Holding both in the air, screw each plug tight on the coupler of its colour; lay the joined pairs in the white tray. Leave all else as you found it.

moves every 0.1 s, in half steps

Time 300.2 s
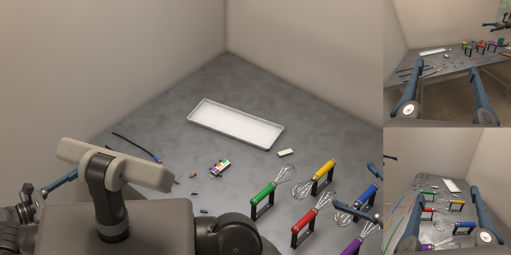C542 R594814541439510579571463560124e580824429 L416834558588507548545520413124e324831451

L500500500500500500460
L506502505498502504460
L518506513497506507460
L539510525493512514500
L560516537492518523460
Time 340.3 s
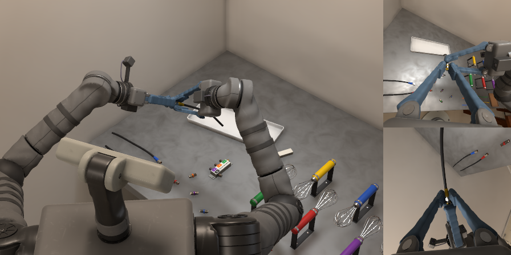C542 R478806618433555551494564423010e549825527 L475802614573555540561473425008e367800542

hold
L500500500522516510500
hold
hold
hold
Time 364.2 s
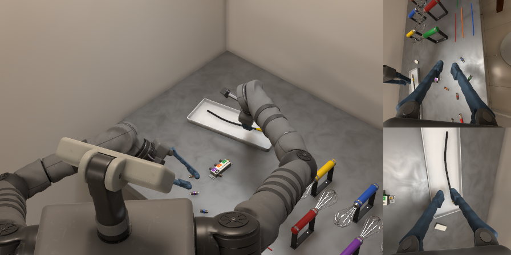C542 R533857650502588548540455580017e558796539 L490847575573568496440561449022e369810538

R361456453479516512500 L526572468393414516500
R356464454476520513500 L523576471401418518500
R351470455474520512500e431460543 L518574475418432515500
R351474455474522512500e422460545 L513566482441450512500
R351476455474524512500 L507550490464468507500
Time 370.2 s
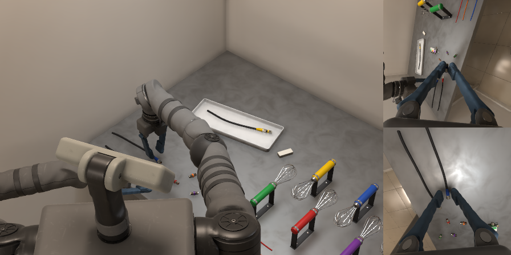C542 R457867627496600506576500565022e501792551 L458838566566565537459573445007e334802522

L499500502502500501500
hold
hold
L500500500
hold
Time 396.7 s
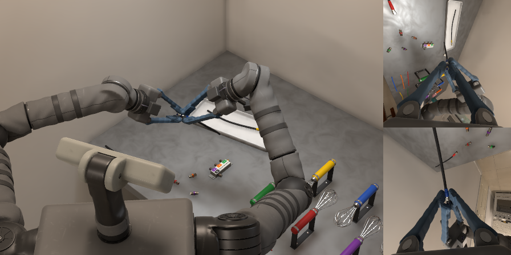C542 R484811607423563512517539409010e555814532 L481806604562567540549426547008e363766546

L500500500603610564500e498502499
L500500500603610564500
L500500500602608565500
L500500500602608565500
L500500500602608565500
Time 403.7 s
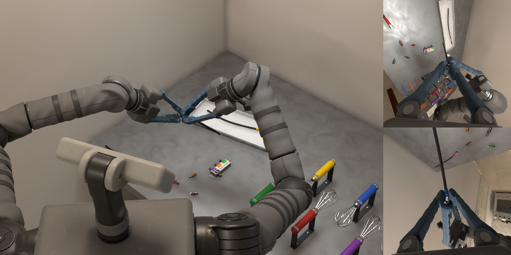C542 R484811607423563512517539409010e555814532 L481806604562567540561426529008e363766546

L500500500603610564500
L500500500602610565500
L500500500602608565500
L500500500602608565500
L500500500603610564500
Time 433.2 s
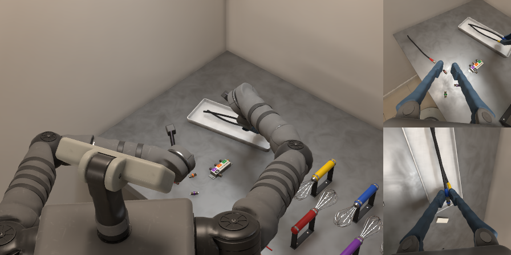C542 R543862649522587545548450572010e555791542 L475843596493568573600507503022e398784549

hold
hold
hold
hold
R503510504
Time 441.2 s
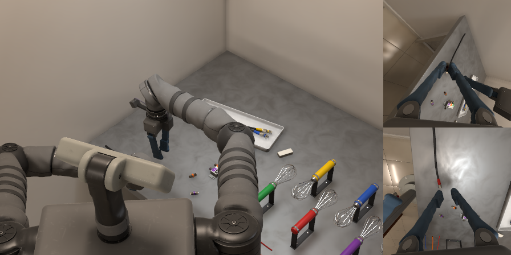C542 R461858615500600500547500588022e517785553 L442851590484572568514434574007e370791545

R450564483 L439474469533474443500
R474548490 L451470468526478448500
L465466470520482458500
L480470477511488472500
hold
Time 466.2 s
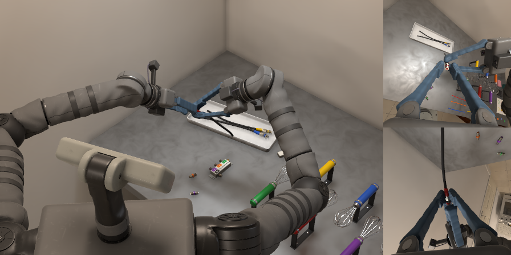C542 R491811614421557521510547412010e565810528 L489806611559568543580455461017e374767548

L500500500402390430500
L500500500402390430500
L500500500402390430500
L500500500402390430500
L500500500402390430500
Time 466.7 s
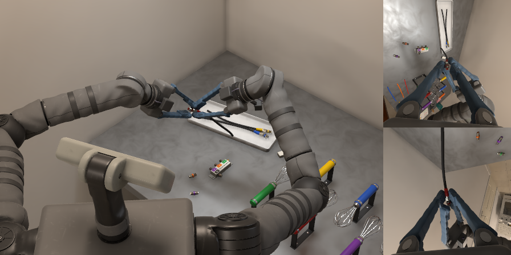C542 R491811614421557521510547412010e565810528 L489806611560567543543427554017e374767548

L500500500402388430500
L500500500402390430500e500494500
L500500500402390430500
L500500500402390430500
L500500500402390430500
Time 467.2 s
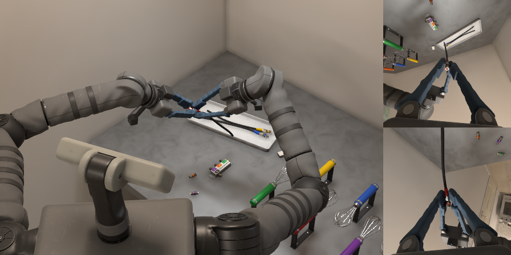C542 R491811614421557521510547412010e565810528 L489806611559567544460478589017e374767548

L500500500402390430500
L500500500402390430500
L500500500401390429500
L500500500401390429500
L500500500402390430500
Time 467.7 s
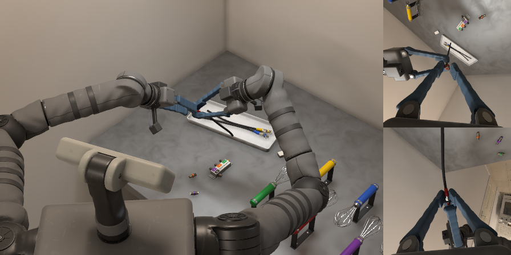C542 R491811614421557521510547412010e565810528 L489806611559568543420552529017e374768549

L500500500402390430500e500496500
L500500500402390430500
L500500500402390430500
L500500500407394434500
L500500500431422450500
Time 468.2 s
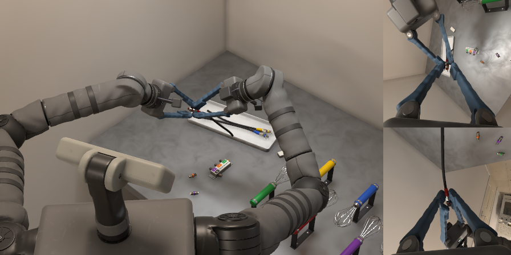C542 R491811614421557521510547412010e565810528 L489806611559568543465570438017e374768549

hold
hold
hold
L500500500498498499500
hold
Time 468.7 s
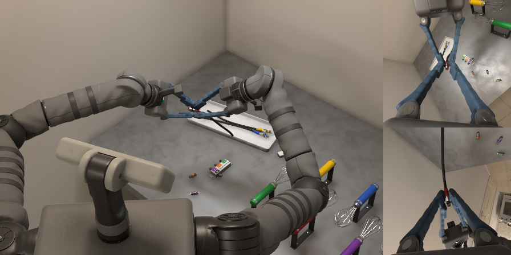C542 R491811614421557521510547412010e565810528 L489806611560568543487561422017e374768549

hold
hold
L500500500504502502483
L500500500510510507500
L500500500533538524500
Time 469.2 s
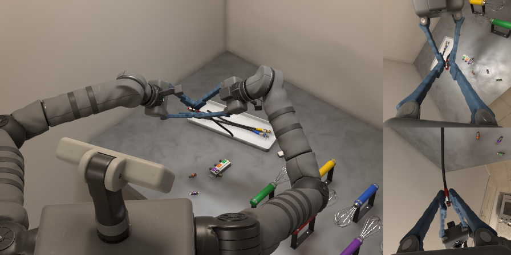C542 R491811614421557521510547412010e565810528 L489806611559568543486562423017e374768549

L500500500559568543500
L500500500581592558500
L500500500591604565500
L500500500596608569500e500494500
L500500500598610570500e500492500
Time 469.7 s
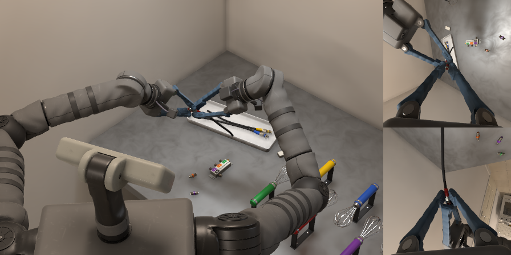C542 R491811614421557521510547412010e565810528 L489806611559568543433571480008e374768549

L500500500598610570500
L500500500598610570500
L500500500598610570500
L500500500598610570500
L500500500598610570500
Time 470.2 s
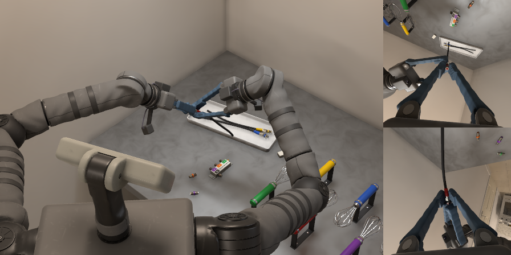C542 R491811614421557521510547412010e565810528 L489806611559568544430518569008e374767549

L500500500598610570500
L500500500598610570500
L500500500598610570500
L500500500598610570500e498492499
L500500500598610570500
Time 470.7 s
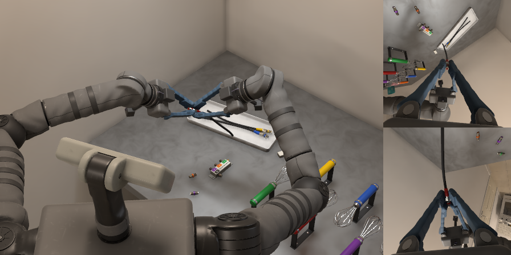C542 R491811614421557521510547412010e565810528 L489806611560568543501445584008e374768549

L500500500598610570500
L500500500598610570500
L500500500598610570500
L500500500598610570500
L500500500598610570500
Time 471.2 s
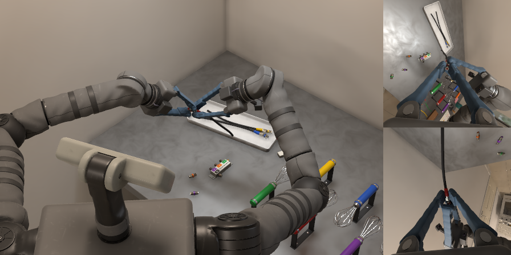C542 R491811614421557521510547412010e565810528 L489806611559568543572431509008e374767549

L500500500598610570500
L500500500598612570500
L500500500598612570500e498494499
L500500500598612570500
L500500500593606566500
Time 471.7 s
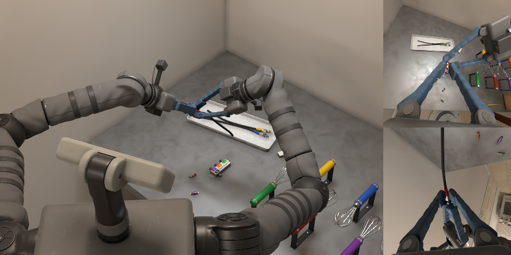C542 R491811614421557521510547412010e565810528 L489806611559568543565491425008e374767549

L500500500570578548500
hold
hold
hold
hold
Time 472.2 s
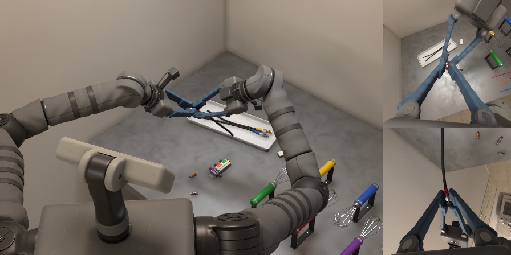C542 R491811614421557521510547412010e565810528 L489806611560568543535527410008e374767548

hold
L500500500498498499510
L500500500492490494509
L500500500466462478500
L500500500441432457500
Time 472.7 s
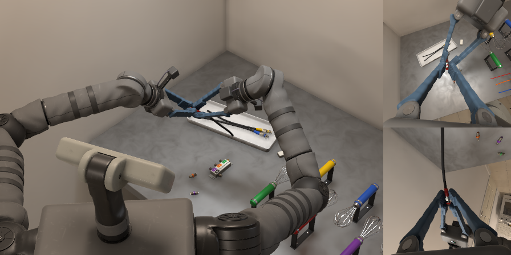C542 R491811614421557521510547412010e565810528 L489806611559568543540522411009e374767549

L500500500419408442500
L500500500410396433500
L500500500404392431500e498496499
L500500500402390430500
L500500500402390430500
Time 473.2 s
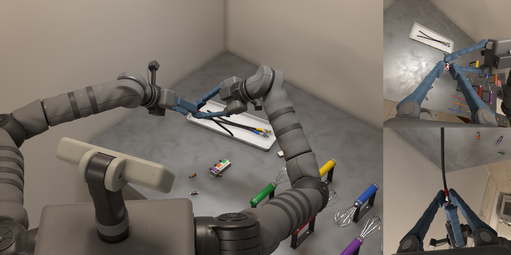C542 R491811614421557521510547412010e565810528 L489806611560567544580454461017e374767549

L500500500402390430500
L500500500402390430500
L500500500402390430500
L500500500402390430500
L500500500402390430500
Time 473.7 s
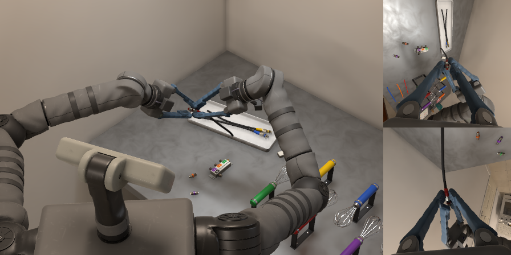C542 R491811614421557521510547412010e565810528 L489806611560567544543427554017e374767549

L500500500402390430500e500496500
L500500500402390430500
L500500500402390430500
L500500500402390430500
L500500500402390430500
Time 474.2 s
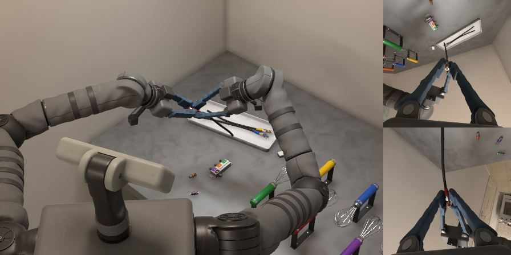C542 R491811614421557521510547412010e565810528 L489806611559567544460478589017e374767549

L500500500402390430500
L500500500402390430500
L500500500402390430500e500496500
L500500500401390429500
L500500500402390430500
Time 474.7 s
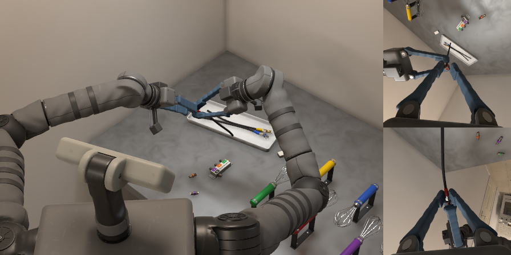C542 R491811614421557521510547412010e565810528 L489806611559568544419552529017e374767549

L500500500402390430500
L500500500402390430500
L500500500402390430500
L500500500408394433500
L500500500431422450500
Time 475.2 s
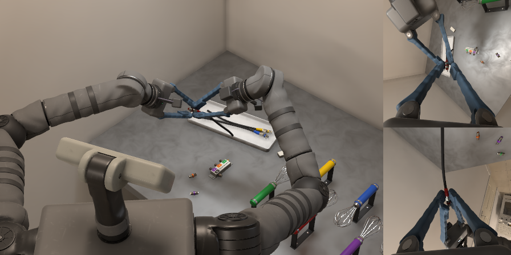C542 R491811614421557521510547412010e565810528 L489806611559568543465570438017e374768549

hold
L500500500482480487500
hold
hold
hold
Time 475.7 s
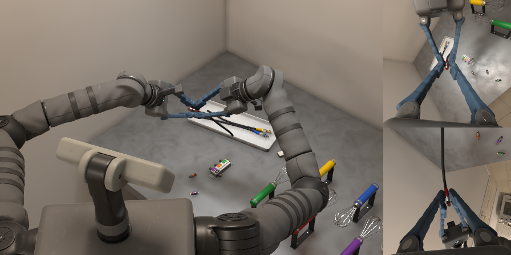C542 R491811614421557521510547412010e565810528 L489806611559568543488561421017e374768549

hold
hold
L500500500504502502483
L500500500510510507500
L500500500533538524500
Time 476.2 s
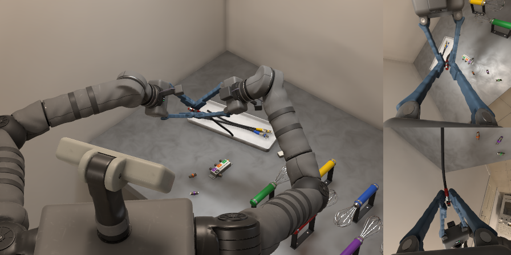C542 R491811614421557521510547412010e565810528 L489806611559568544486562423017e374768549

L500500500559568543500e498492499
L500500500581592558500
L500500500591604565500
L500500500596608569500
L500500500598610570500
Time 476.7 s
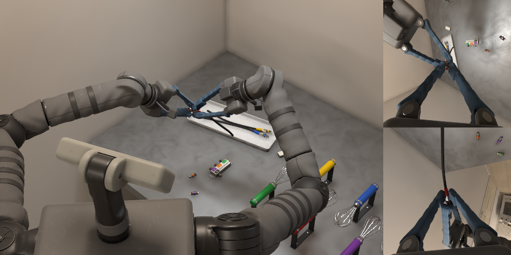C542 R491811614421557521510547412010e565810528 L489806611559568543433572480008e374768549

L500500500598610570500
L500500500598610570500
L500500500598610570500
L500500500598610570500
L500500500598610570500e500492500
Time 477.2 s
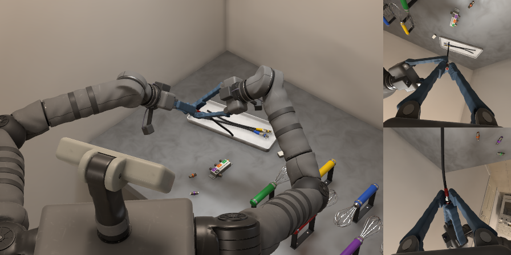C542 R491811614421557521510547412010e565810528 L489806611560568544429518568008e374768549

L500500500598610570500
L500500500598610570500
L500500500599610571500
L500500500599610571500
L500500500599610571500
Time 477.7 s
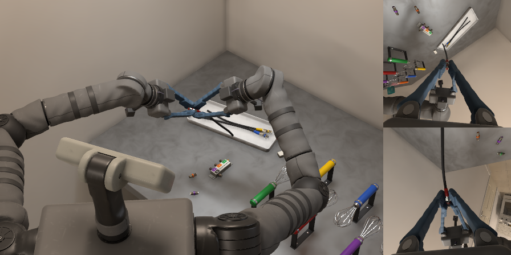C542 R491811614421557521510547412010e565810528 L489806611559568544501445583008e374767549

L500500500598610570500
L500500500598610570500
L500500500598610570500
L500500500598610570500
L500500500598610570500
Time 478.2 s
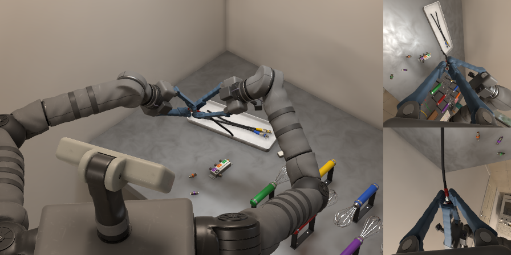C542 R491811614421557521510547412010e565810528 L489806611559568544572431509008e374767549

L500500500598610570500e500494500
L500500500598610570500e500494500
L500500500598610570500e498494499
L500500500598610570500e500498500
L500500500593606566500e500498500
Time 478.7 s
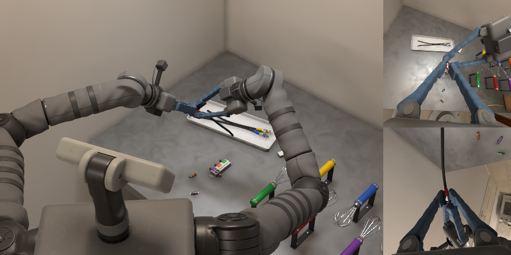C542 R491811614421557521510547412010e565810528 L489806611559568544566491425008e374766549

L500500500569578550500
hold
L500500500518520513500
hold
hold
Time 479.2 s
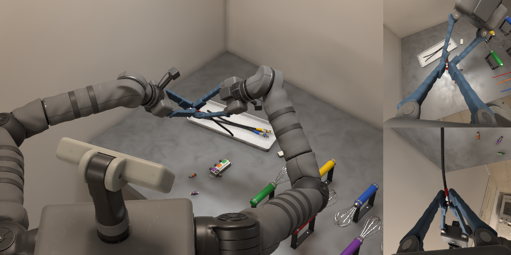C542 R491811614421557521510547412010e565810528 L489806611559568544535528410008e374766549

hold
hold
L500500500496498498510
L500500500490490493509
L500500500467462476500
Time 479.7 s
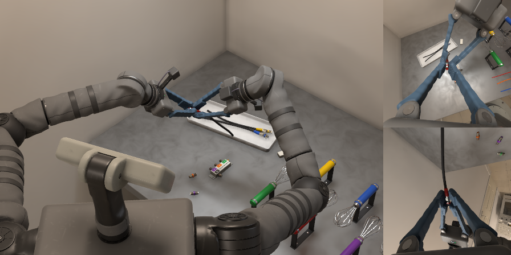C542 R491811614421557521510547412010e565810528 L489806611559568543536526410008e374766549

L500500500441432457500
L500500500419408442500
L500500500407396434500
L500500500404392431500
L500500500402390430500
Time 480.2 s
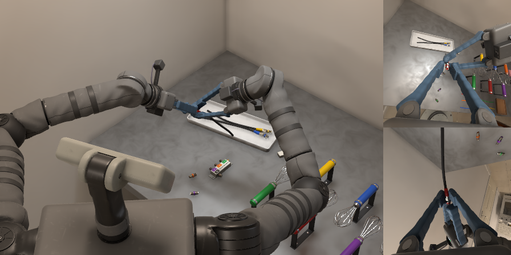C542 R491811614421557521510547412010e565810528 L489806611559568543577468445017e374767549

L500500500402390430500
L500500500402390430500
L500500500402390430500e500496500
L500500500402390430500
L500500500402390430500
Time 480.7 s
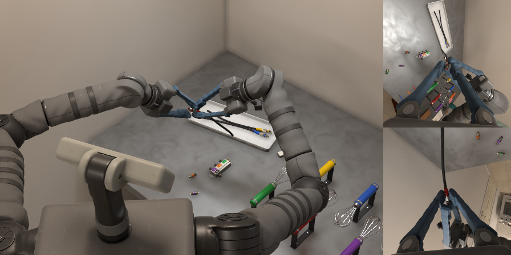C542 R491811614421557521510547412010e565810528 L489806611560567543556426537017e374767549

L500500500402390430500
L500500500402390432500
L500500500402390432500
L500500500402390430500
L500500500402390430500
